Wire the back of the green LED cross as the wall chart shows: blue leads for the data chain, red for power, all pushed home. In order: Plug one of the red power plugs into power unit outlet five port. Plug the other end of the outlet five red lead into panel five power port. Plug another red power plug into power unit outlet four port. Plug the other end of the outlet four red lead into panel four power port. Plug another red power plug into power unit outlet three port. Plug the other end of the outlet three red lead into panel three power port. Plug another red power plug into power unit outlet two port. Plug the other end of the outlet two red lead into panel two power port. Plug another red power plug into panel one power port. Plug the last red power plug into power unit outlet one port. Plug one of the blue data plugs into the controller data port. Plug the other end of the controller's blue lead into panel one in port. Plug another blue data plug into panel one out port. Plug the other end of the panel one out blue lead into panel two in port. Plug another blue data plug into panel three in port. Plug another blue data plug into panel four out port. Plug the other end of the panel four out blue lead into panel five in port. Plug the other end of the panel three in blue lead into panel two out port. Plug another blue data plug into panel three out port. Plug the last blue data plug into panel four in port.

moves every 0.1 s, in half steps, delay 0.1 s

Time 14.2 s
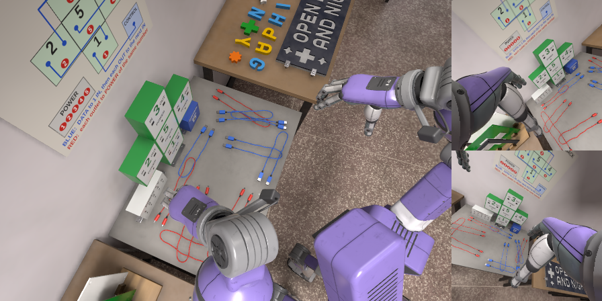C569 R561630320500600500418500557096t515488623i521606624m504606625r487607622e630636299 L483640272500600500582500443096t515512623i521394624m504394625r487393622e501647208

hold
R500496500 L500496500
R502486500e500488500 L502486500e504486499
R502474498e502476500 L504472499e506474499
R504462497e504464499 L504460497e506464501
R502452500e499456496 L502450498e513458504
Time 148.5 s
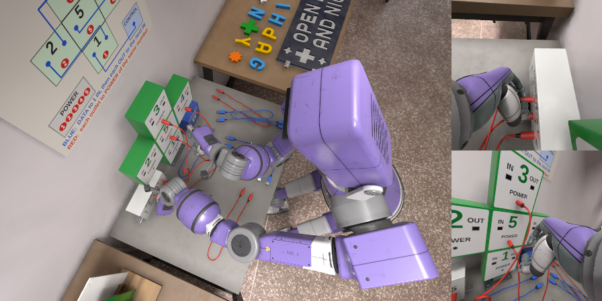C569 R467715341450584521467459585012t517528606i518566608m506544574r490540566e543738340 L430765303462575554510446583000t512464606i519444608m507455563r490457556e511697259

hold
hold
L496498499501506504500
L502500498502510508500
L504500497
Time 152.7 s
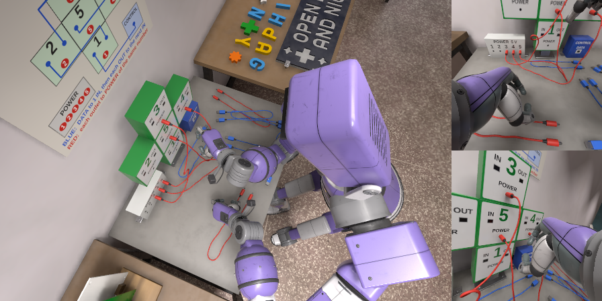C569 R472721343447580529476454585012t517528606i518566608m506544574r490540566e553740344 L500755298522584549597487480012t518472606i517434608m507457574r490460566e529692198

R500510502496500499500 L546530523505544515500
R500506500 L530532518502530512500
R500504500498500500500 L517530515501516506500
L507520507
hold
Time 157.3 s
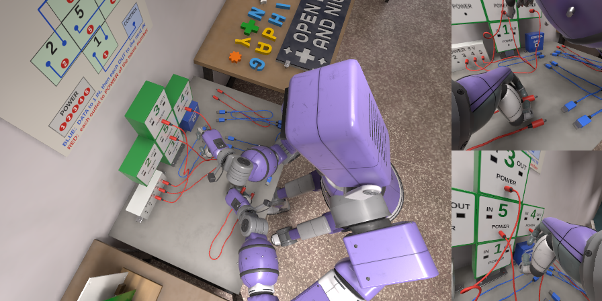C569 R473724343448581526477457587012t517528606i518566608m506544574r490540566e554740344 L512763308527586543584500446002t518466606i518443608m507456565r490458557e527696204

R504506497 L465480468498456490500e523506481
R504508497496502501500 L458476464498448488500
R504508497496502501500 L451476461497442486500i501504497
R504506497496502499500 L451476459499442486500t500496498i501505497m500500499
R504508497 L451474459501440485500t500495498i501506497e511508496
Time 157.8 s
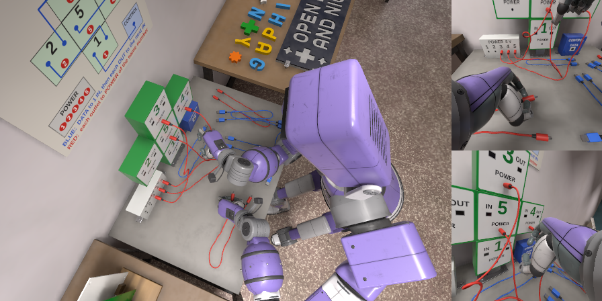C569 R473725343448582524477460589012t517528606i518566608m506544574r490540566e556740343 L501757300516585551599489487002t518466606i518443608m507456565r490458557e533698200

R502508498496500501500 L451476461502440487500t501494497i501507497m500499498r500499499e504504501
R502506498494500501500 L450480465502442487500t501493497i501507496e497506507
R500506498492502500500 L451484467504442487500t502492496i502508495e495510513
R497508496491502498500 L453488469504442487500e491512516
R495506497489502498500 L449490470505442487500t501491496i502509495e488512521
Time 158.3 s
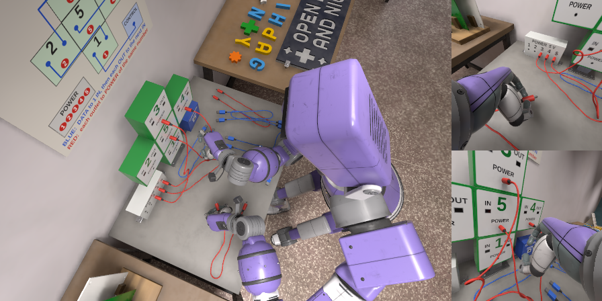C569 R474727342449583520478464591012t517528606i518566608m506544574r490540566e557740342 L487752290497582557589476539002t518466606i519444608m507455563r490457556e534700200

R493506497489500498500 L449494471505442487500e484512524
R493504497489500498500 L449492471507442486500e485512527
R493504497489500498500 L449492471508442488500e485510527
R495504497489502498500 L450494473508446490500e485510527
R496504499492502500500 L447500480509452492500e482510530
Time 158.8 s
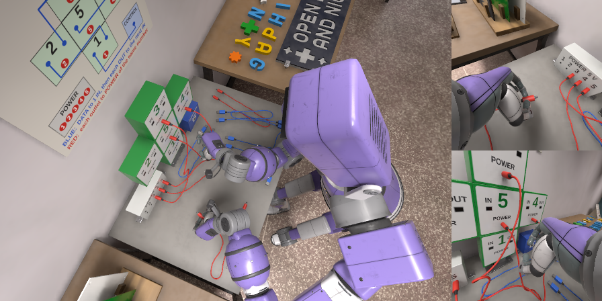C569 R472729341450586512478474594012t517528606i518566608m506544574r490540566e555740340 L473750282477580555555463575002t517466606i519444608m507455563r490457556e531703206

R496504499494500499500 L447506492507464494500e480508533
L444514507504478497500e477506539
L442522518t502493497i501508496e476502542
L441526522t502492496e476502544
L441526522500500502500i501509495e477502546
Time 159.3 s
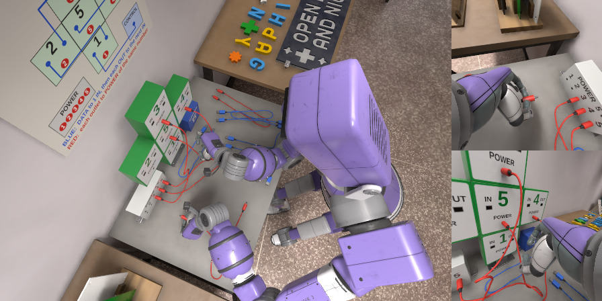C569 R471729340451586509478477595012t517528606i518566608m506544574r490540566e555740338 L458753282468579553535458584002t518466606i519444608m507455563r490457556e525705215

L442526524e477500548
L442526524e475498550
L442528524e475498556
L444528524e477496558
L444526524
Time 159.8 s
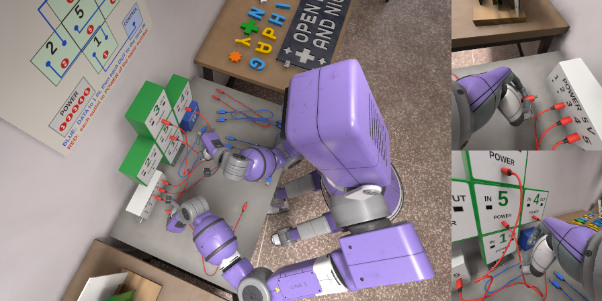C569 R472729340451587509478477595012t517528606i518566608m506544574r490540566e555740338 L443760288468579553535458584002t518466606i519444608m507455563r490457556e519705228

L447524523
L458516517
L472510512
hold
L496502503t501493497i501508496
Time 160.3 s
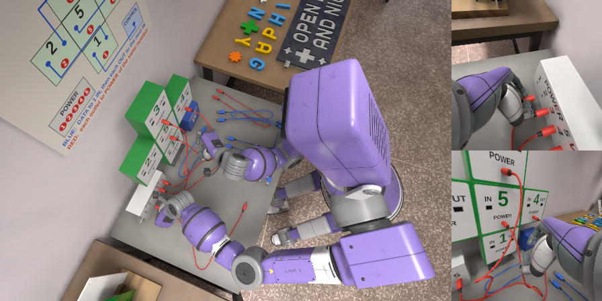C569 R471729340451587509478477595012t517528606i518566608m506544574r490540566e555740338 L432765293468579553535458584002t518466606i519444608m507455563r490457556e515703242

Lt501496498i501505497
Lt501497499i501504498
Lm500501501
L494500501497496496500r500501501
L489500504497494495500e487480527
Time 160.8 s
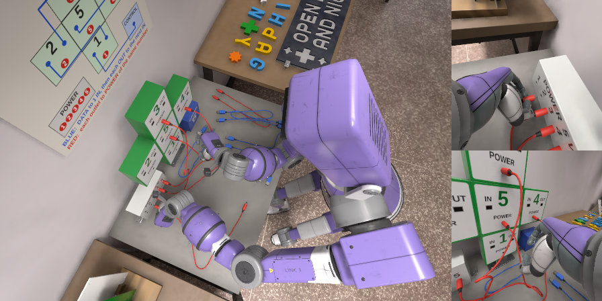C569 R472729340451587509478477595012t517528606i518566608m506544574r490540566e555740338 L432765293467579553535458584002t518466606i519443608m507455563r490457556e514703243

L485498507e485476526
L487498505e489482516
L492500502m500500501
hold
Lt501495498i501506497
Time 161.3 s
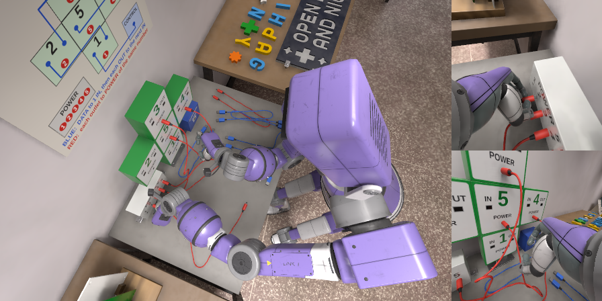C569 R472729340451586509478477595012t517528606i518566608m506544574r490540566e555740338 L429765294468580551532459585002t518466606i519443608m507456564r490458557e512699248

Lt501494498m500499499r500499499
Lt502492496i502509495
L498500502500496500500t503486493i503514491m499500500r500500501
L496500503498492498500t504479488i504519486r500501501
L491498506498490498500t504479487i504520485
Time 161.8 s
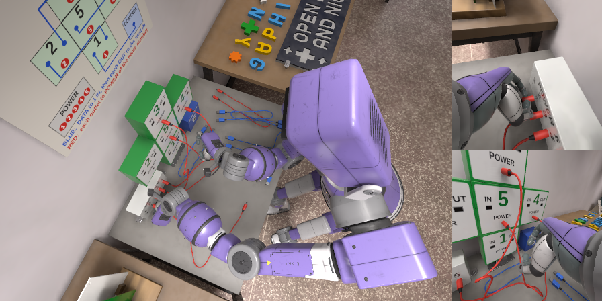C569 R472729340451586509478477595012t517528606i518566608m506544574r490540566e555740338 L429765294467580550530459586001t518466606i519444608m506455564r490457557e512699248

L487498505498492498500t504478487i505520486m500500499r500500499
L483498506500494498500
L483498506500494498500
R498502500 L483496507499490496500
L487498507497490495500
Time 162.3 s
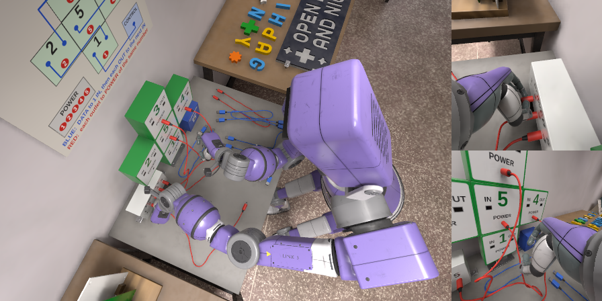C569 R472729340451586509478477595012t517528606i518566608m506544574r490540566e555740338 L427765295466581547524459588001t516466606i519444608m506455563r490457556e511697255

L491496504500498500500t505479487
L488496500501506504500
L488498500501512506500
L488500500501512506500
L490502502500504502500
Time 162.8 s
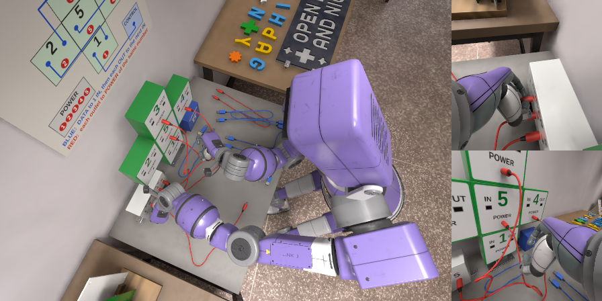C569 R472729340451586509478477595012t517528606i518566608m506544574r490540566e555740338 L427765295466581548526459588001t515465606i518444608m506455563r490457556e511697257

L491502504500494498500
L491500504
L491500504500498498500
hold
L490500502
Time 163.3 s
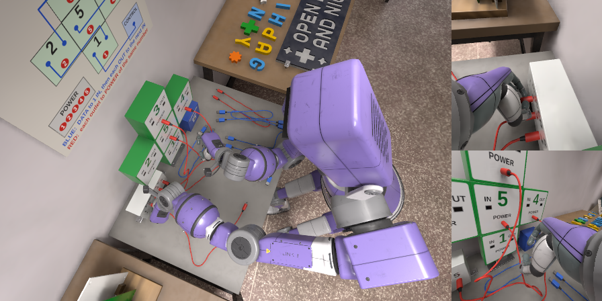C569 R472729340451586509478477595012t517528606i518566608m506544574r490540566e555740338 L427765295466581547524459588001t514465606i518444608m506455563r490457556e511697258

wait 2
L498500498500504502500
L503502495501510504500
L504502497
L504500497
hold
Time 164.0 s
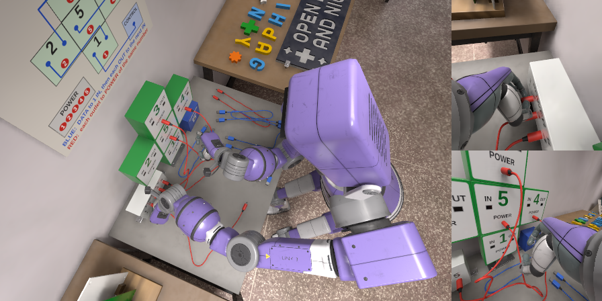C569 R471729341451587509478477595012t517528606i518566608m506544574r490540566e555740338 L427765295466581549528459587001t516465606i519444608m506455563r490457556e511698253

Lt503480488i504518487r500499499
Lt503478486i504520485
Lt502483490i503516490
Lt501494497i501506497r500501501
Lt500501500i499500500r500501501
